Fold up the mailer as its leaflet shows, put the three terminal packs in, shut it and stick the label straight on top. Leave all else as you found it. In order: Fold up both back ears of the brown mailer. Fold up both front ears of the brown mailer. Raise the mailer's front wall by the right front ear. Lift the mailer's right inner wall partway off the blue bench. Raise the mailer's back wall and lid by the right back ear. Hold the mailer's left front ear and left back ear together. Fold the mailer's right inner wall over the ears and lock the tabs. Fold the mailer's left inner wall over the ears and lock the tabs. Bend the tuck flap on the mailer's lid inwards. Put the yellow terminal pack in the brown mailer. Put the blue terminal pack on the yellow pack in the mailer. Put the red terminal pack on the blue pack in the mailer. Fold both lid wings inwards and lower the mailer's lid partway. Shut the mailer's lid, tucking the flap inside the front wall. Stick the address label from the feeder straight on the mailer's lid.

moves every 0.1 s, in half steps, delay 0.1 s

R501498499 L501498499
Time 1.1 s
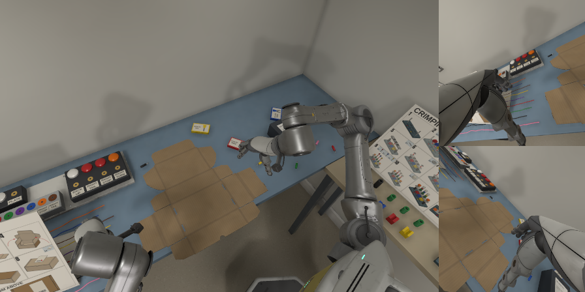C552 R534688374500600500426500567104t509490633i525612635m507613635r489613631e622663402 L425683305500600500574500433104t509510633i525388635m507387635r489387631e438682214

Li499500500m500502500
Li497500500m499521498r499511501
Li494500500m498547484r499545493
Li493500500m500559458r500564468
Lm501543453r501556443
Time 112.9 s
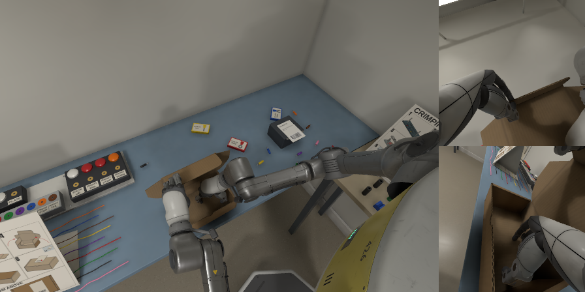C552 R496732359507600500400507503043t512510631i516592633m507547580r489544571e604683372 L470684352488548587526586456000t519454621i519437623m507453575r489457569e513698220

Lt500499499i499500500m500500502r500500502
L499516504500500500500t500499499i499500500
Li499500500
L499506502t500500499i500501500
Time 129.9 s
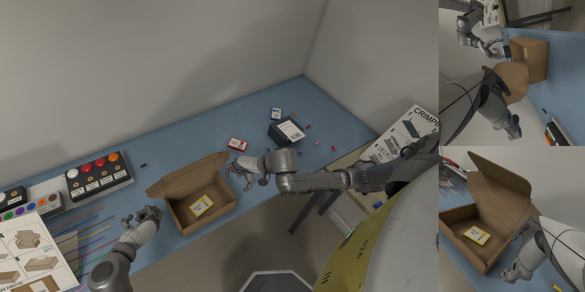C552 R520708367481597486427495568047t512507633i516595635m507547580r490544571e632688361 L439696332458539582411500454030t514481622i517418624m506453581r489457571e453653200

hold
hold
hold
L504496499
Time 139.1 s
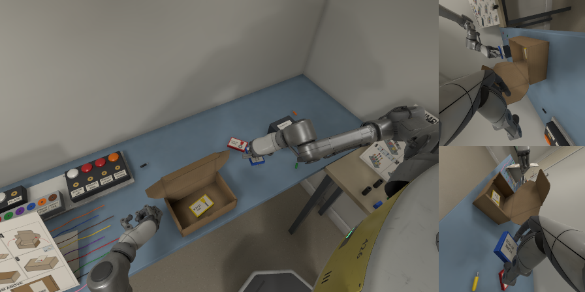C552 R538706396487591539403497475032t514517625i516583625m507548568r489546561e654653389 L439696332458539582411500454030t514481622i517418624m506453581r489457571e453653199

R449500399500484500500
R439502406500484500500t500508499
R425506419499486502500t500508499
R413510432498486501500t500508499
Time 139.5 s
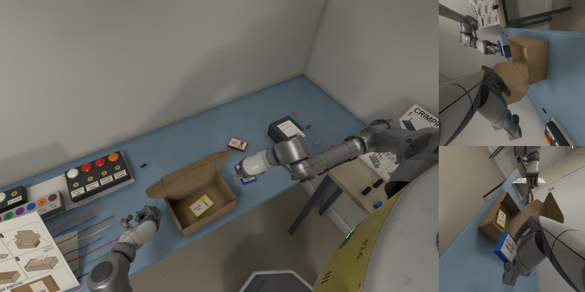C552 R526706372483591537407498463032t514517625i516583625m507548568r489547560e641665387 L439696332458539582411500454030t514481622i517418624m506453581r489457571e453653199

R408514443498484499500t500508499
R406514451500484500500t500508499
R410514456499486502500t500508499
R425512462499490502500t500508499
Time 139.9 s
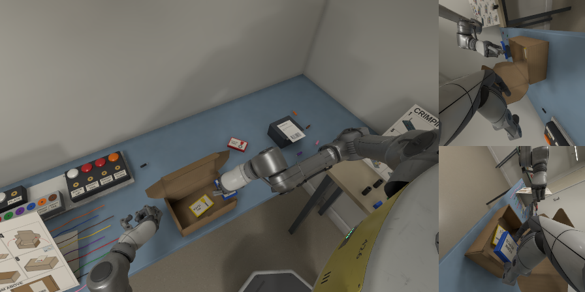C552 R506709360479591535411498454032t514517625i516583625m507548568r489547560e619673385 L439697332458539582411500454030t514481622i517418624m506453581r489457571e453653199

R456506477499494502500t500508499
R482502489t500508499
Rt500508499
R502498501t500508499
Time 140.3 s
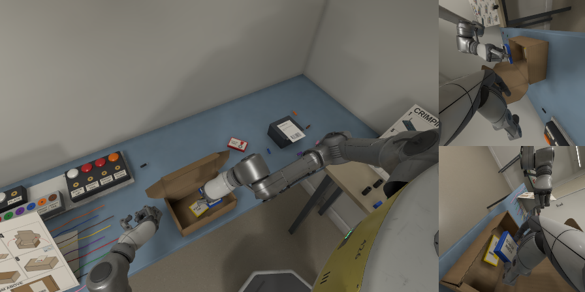C552 R495711354477591534414498449032t514517625i516583625m507548568r489547560e607676383 L438697332458539582411500454030t514481622i517418624m506453581r489457571e453653199

Rt500508499
Rt500508499i501493499
Rt500508499
Rt500508499
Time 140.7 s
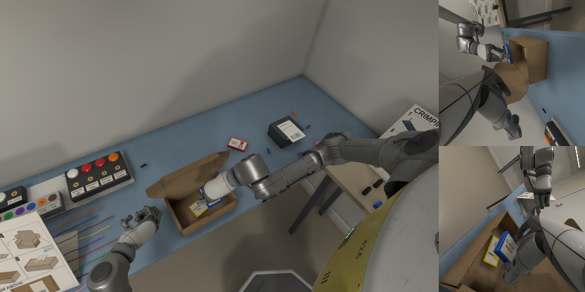C552 R495711354477591534414497449032t514517625i516583625m507548568r489547560e607676383 L439697332458539582411500454030t514481622i517418624m506453581r489457571e453653199

R506500502t500508499 L504496501
R505500504t500508499 L506496502
Rt500508499
R504498501t500508499
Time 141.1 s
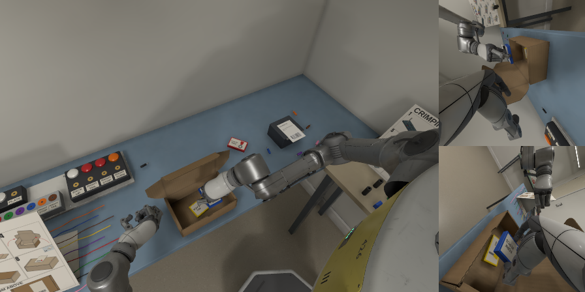C552 R495711355477591534414497449032t514517625i516583625m507548568r489547560e608676383 L439696332458539582411500454030t514481622i517418624m506453581r489457571e453652199

Rt500508499
R502498499t500508499
R480518497500498500500t499508499
R450546494t499508499 L502500499
R450568494t499508499
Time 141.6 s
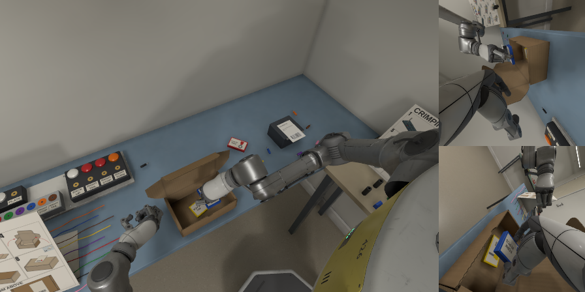C552 R494712354477591534414497449032t514517625i516583625m507548568r489547560e606676382 L439696332458539582411500454030t514481622i517418624m506453581r489457571e453652199

R476578495t499508499
R499566498t499508499
R506542500t500507499i501493499
R504520499t500503500i501497500
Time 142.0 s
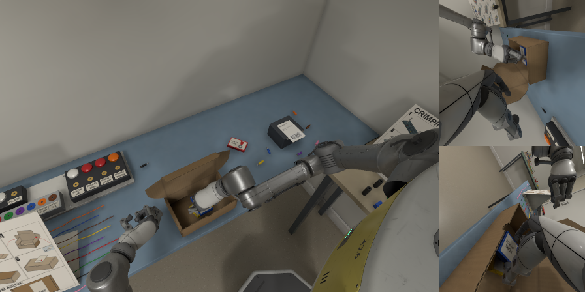C552 R486728354477591534414497449032t514517625i516583625m507548568r489547560e602680377 L439697332458539582411500454030t514481622i517418624m506453581r489457571e453653199

R502506501t500500501i500500501
Rt500499501i500501501
R502496501t500499501
R504494499t500499501i500501501
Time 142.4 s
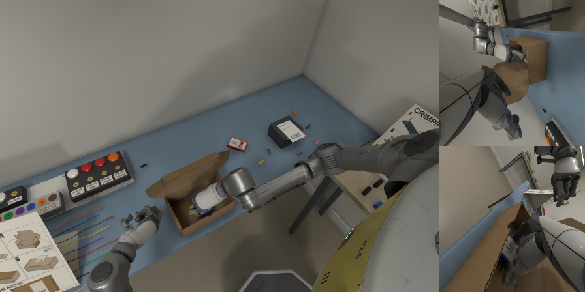C552 R486730354477591534414497448035t514516626i516585626m507548568r489547560e602681375 L439697332458539582411500454030t514481622i517418624m506453581r489457571e453653199

Rt500498502i500502502
Rt499494506i500506507m500500502r500499502
R502496501t499495505i500505506m500499506r500499505
R502478501t499497502m500498508r500499507
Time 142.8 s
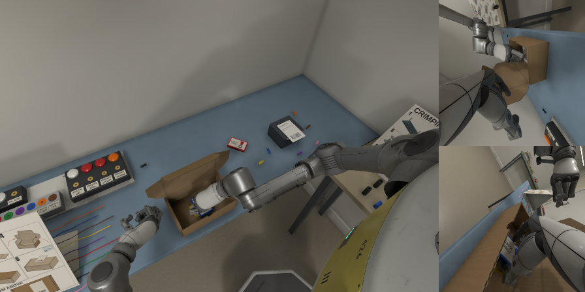C552 R487729354477591534414497449039t513513629i516588629m507548568r489546560e603681376 L439697332458539582411500454030t514481622i517418624m506453581r489457571e453653199

R506452500t500501499i500499499m500499508r500499506
R520428502t500498501i500502501m500500506r500499505
R538414504500498500500i500503502r501498504
R564428518500492500500t499497502r501499503
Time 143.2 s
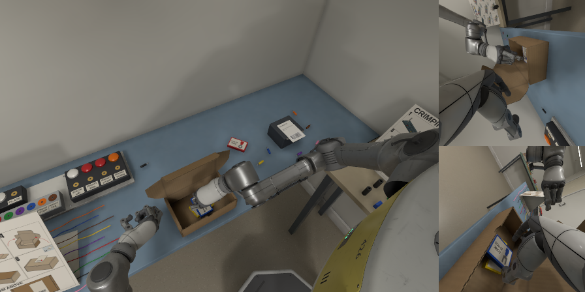C552 R489718354476591534414497448043t512510632i516592633m507547579r489545568e603679379 L439697332458539582411500454030t514481622i517418624m506453581r489457571e453653199

R587458537500488500500m500500501r500499502
R601482549498486499500
R604490552499484498500r500500501
R604492550501484498500
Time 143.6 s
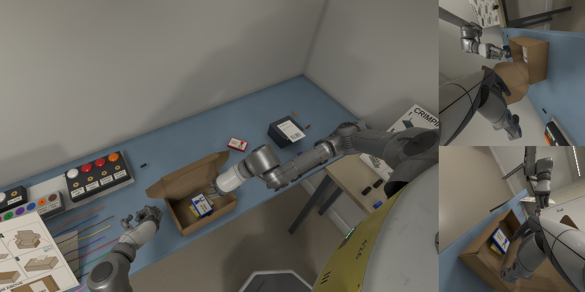C552 R506710361473591531419496441046t512508633i516594635m507547580r489543571e618669389 L439697332458539582411500454030t514481622i517418624m506453581r489457571e453653199

R604494550500484500500
R604494552498484499500
R603494554499484498500
R593496561501482498500
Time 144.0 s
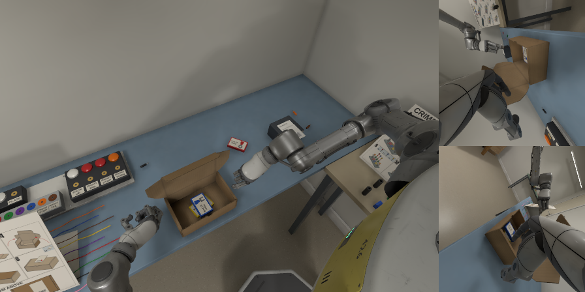C552 R527708372470591528427497432046t512508633i516594635m507547580r489544571e640651397 L439697332458539582411500454030t514481622i517418624m506453581r489457571e453653199

R576498575501480498500
R544498589498482499500
R508500598498484499500
R485502598501486498500
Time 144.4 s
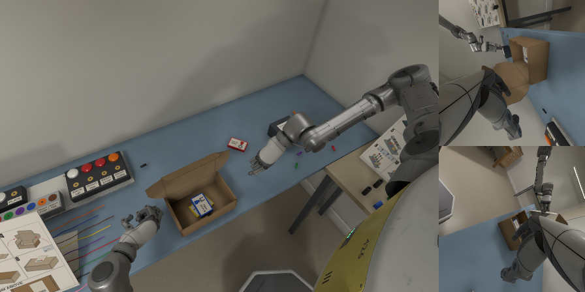C552 R540708388466591523437496423046t512508633i516594635m507547580r489544571e649625405 L439696332458539582411500454030t514481622i517418624m506453581r489457571e453653199

R476502593502488499500e426438535
R474500584501488498500e447490518
R472500586499486498500
R470502593499484498500
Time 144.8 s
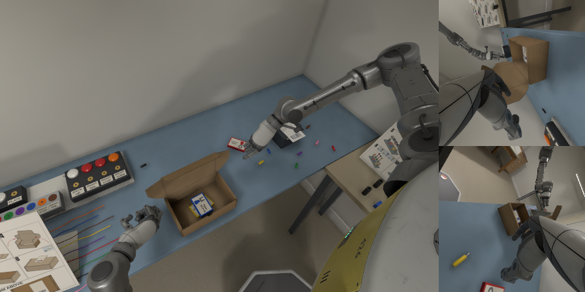C552 R535709407465591521444497417046t512508633i516594635m507547580r489544571e637612412 L439697332458539582411500454030t514481622i517418624m506453581r489457571e453653199

R467516597500484500500
R468534593500484500500
R478556573500484500500e426566498
R488572549501486498500
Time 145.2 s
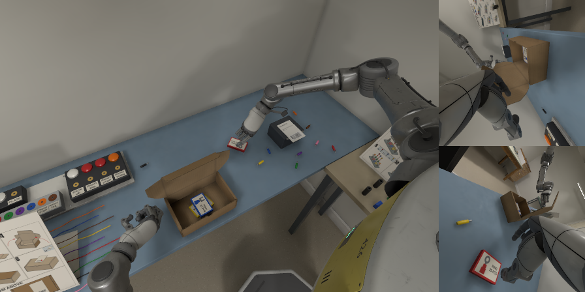C552 R528714427462591515455496411046t512508633i516594635m507547580r489544571e626623412 L439697332458539582411500454030t514481622i517418624m506453581r489457571e453653199

R497560526502490499500
R501534511
R503512503
hold
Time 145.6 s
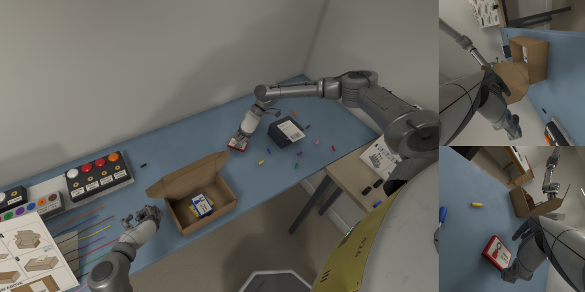C552 R527725432461591513461496408046t512508633i516594635m507547580r489544571e616634411 L439697332458539582411500454030t514481622i517418624m506453581r489457571e453653199

hold
hold
hold
R501498498
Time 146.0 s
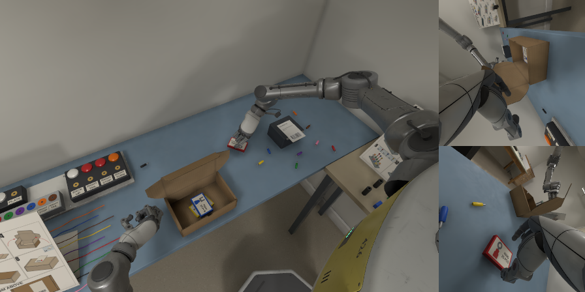C552 R527725433462591514460497408046t512508633i516594635m507547580r489544571e616634411 L439697332458539582411500454030t514481622i517418624m506453581r489457571e453653199

hold
R499496498 L501498496
hold
hold
hold
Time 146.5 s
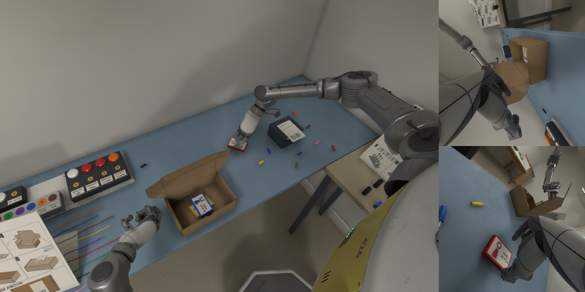C552 R526725432462591514460497408046t512508633i516594635m507547580r489544571e616634411 L439697332458539582411500454030t514481622i517418624m506453581r489457571e454653199

R499520496500498500500
R498540493 L500498500
R500544494500498500500 L500498500
R501534498
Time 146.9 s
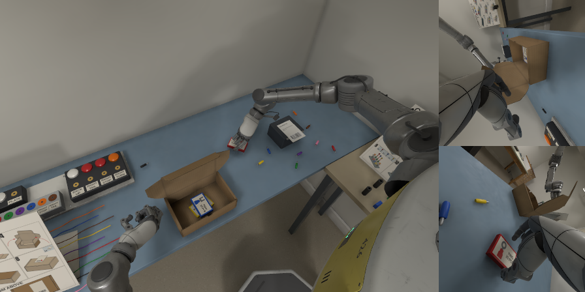C552 R526729432462591513461497408046t512508633i516594635m507547580r489544571e614637410 L439697332458539582411500454030t514481622i517418624m506453581r489457571e453653199

R502520499
hold
Rt501504497i500497497
Rt501505495i500495495
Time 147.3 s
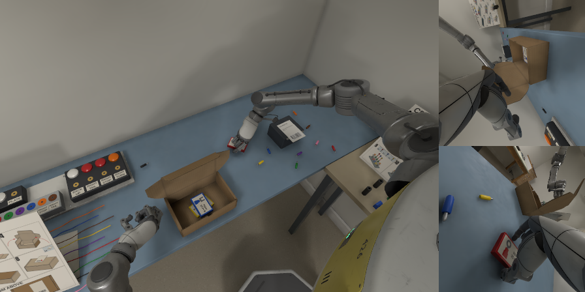C552 R526733432461591514462498408047t512507633i516594635m507547580r489544571e612640408 L439696332458539582411500454030t514481622i517418624m506453581r489457571e453652199

Rt501506495i500495495
Rt501506495i500496495
Rt501506495i500496495
Rt501505495i500496495
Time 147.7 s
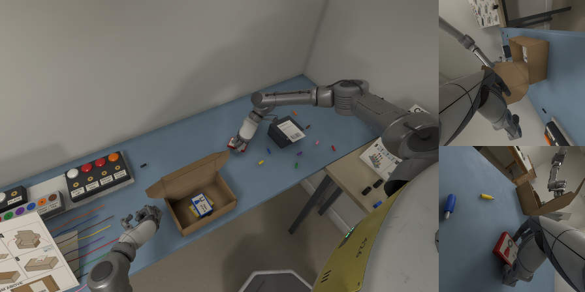C552 R526734432462591513462497408037t513513627i516587628m507547580r489544571e612640408 L439697333458539582411500454030t514481622i517418624m506453581r489457571e453653199

Rt501504496i500496496
Rt500501501i500499500
R501498498t500503503i501495501m500500499r500500498
Rt500507503i501493501m500500496r500500497
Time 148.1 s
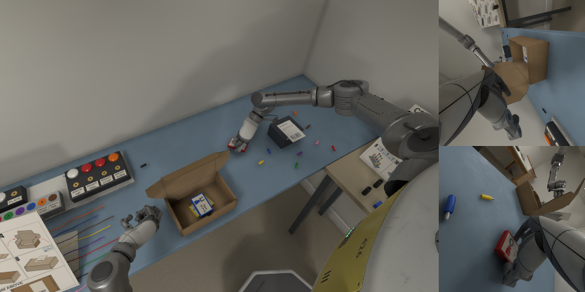C552 R526734432462591513462497408034t514516624i516585625m507547580r489544571e612641408 L439696332458539582411500454030t514481622i517418624m506453581r489457571e453652199

Rt500508501i501491499r500500497
Rt500509499i501492498m500500496r500500497
R501492498t500509498m500500497r500500497e493496502
R501484498t500508498m500500497r500500497e496488505
